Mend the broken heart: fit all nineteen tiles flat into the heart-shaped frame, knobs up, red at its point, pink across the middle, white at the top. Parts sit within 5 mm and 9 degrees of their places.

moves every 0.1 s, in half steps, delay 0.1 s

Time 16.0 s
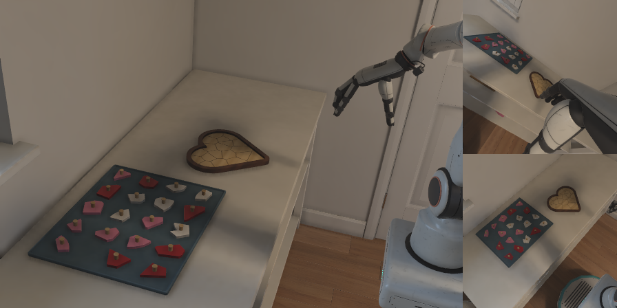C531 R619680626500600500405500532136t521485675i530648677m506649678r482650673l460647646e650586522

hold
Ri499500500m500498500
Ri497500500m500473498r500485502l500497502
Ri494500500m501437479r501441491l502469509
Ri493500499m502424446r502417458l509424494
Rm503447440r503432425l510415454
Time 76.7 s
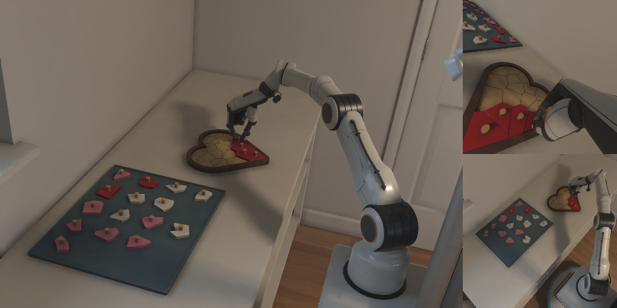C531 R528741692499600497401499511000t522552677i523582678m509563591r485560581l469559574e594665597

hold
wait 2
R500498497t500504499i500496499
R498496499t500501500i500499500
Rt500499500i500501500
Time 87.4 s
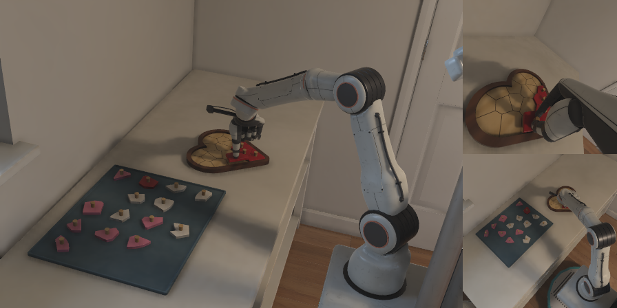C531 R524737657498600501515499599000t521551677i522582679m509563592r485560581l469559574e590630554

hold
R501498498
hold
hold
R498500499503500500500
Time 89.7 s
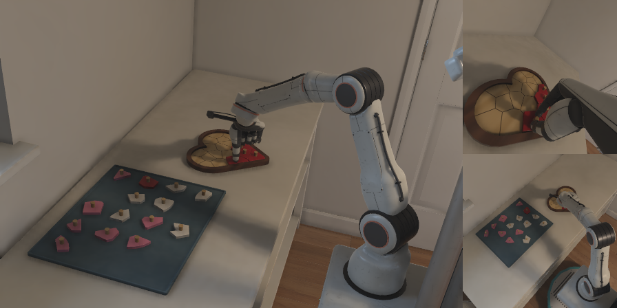C531 R525740657498600504515497599002t523550678i522583679m509563591r485560581l469559574e589630554

R485446490498502499500t500496500i500504500m500500502r500499502l500499502
R467436481t499498499i500502499m500500503l501498505
R441452465498504499500t499500499m500496507r501496505l500499505
R421478451498504499500m500497507r501496505l501498507
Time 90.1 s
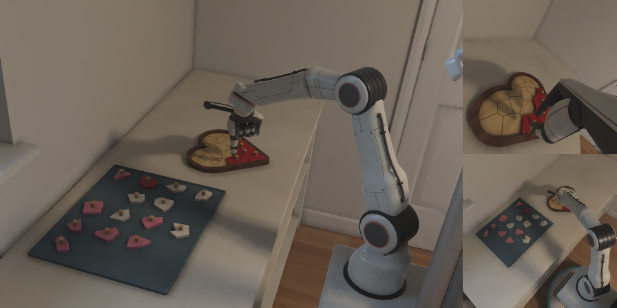C531 R521730655498600503516497599007t523546677i522586679m509563593r486559583l469558576e590629552

R409494447498504499500m500499506r500497505
R409498447498504499500m500500503r500500503l501498504
R409500447497504500500i500499500m499500503r500500503l501500502
R410500445497504500500m499500503r500501502
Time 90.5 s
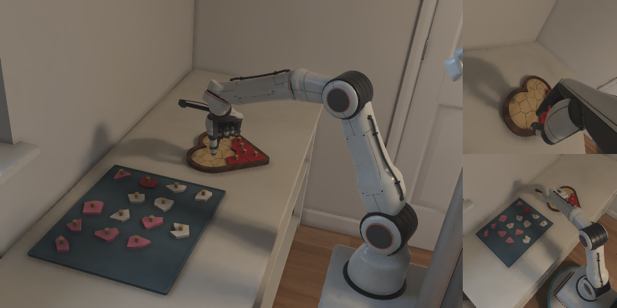C531 R503728644499600503519498598005t522547677i522586678m510560601r486555589l469556583e581632551

R410498445497506500500r500501502
R414498448m500501502r500501502l500500501
R412498449497504500500m500502502
R411500448497504500500r499501502
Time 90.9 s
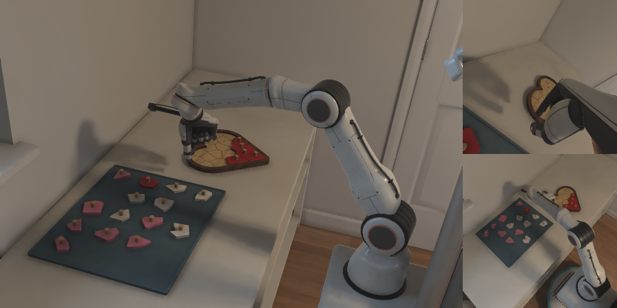C531 R483728633500600501523499597005t522547677i522586678m509560604r486556592l470556584e569639550

R409500447499504502500
R414502448499504502500
R426504455500504500500
R439510464
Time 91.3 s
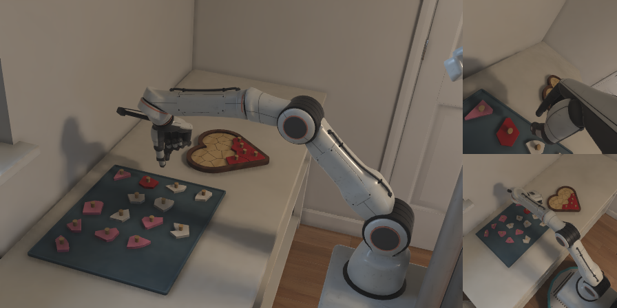C531 R463728621500600501527499596006t522547677i522586678m509562605r486557594l470556585e554651549

R461516479499502502500
R483518492
R497512497
hold
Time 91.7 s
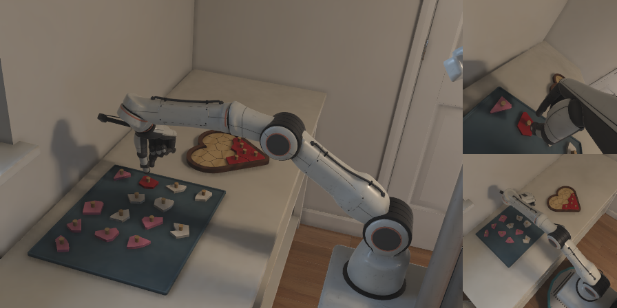C531 R454731615500600501529499596006t522547677i522586678m509562605r486557594l470556585e546662548

R502496501
hold
hold
R503498500
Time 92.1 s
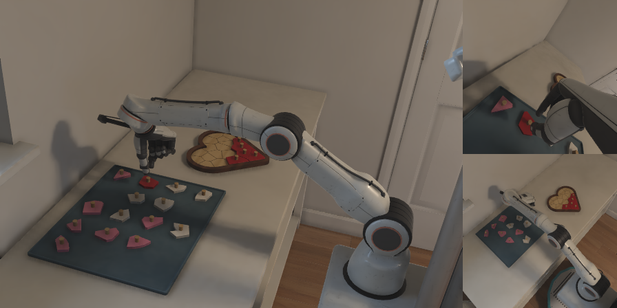C531 R453732615500600500529500596006t522547677i522586678m509562605r486557594l470556585e546661548

hold
hold
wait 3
R500512500
R499526502498498499500
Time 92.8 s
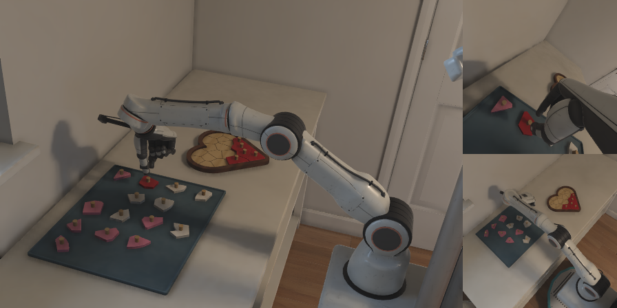C531 R453732615500600500529500596006t522547677i522586678m509562605r486557594l470556585e547661548

R499536502
R502534501
R503530500
R503522500
